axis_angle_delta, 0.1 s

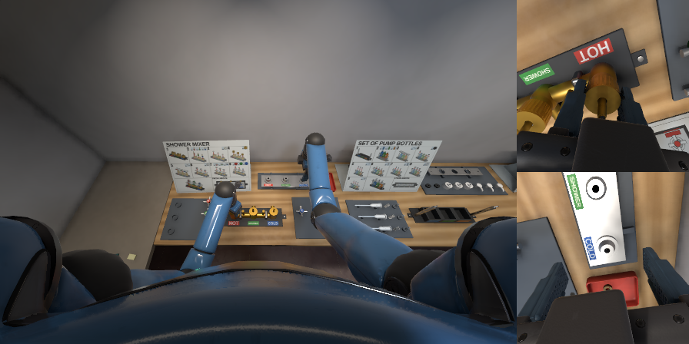R 598 -236 131, 0 0 -100, 100 0 0, 94. L 394 125 77, 0 0 -100, 54 84 0, 41. Base. Head 0 57. Camera 101 0 890, 54 0 -84, 0 -100 0

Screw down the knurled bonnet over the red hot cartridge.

right position: 0.0 3.5 -1.9; rotation: 0.06 0.34 0.94 0.1
left position: 0.0 0.0 0.2; rotation: 0.00 0.00 -1.00 26.4; gripper: 2.0
base: 0.0 0.0 0.0
